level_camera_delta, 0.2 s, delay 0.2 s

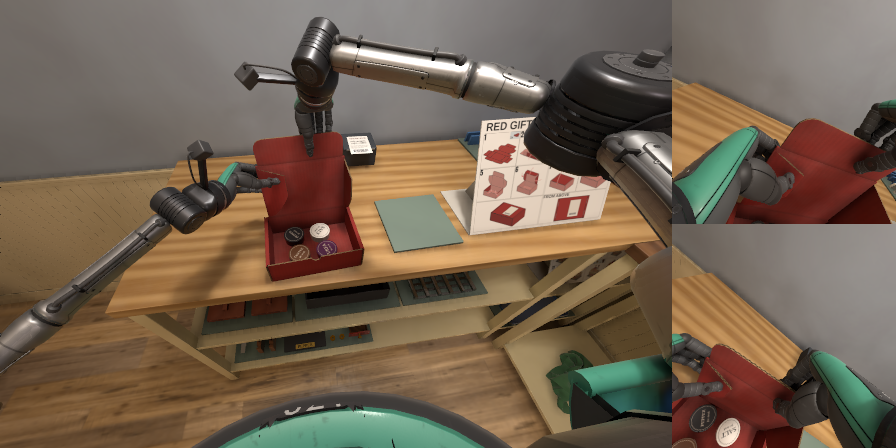R -59 296 490, 2 100 -4, -20 5 98, 3, tips 15 36 124, 22 53 127, 4 54 125, -12 54 121, -28 53 109. L -146 361 461, 80 43 43, 49 -4 -87, 4, tips 15 -38 123, 20 -56 124, 4 -58 124, -12 -60 121, -27 -63 109. Base. Head -9 47. Camera 546, 0 75 66, 100 0 0

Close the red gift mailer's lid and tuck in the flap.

R500501500500500500529t500489500i499522497m500514500r500512500l500514500 L499504501499499500496t504470485i500513495m501507497r500503499l500502500 B500500500
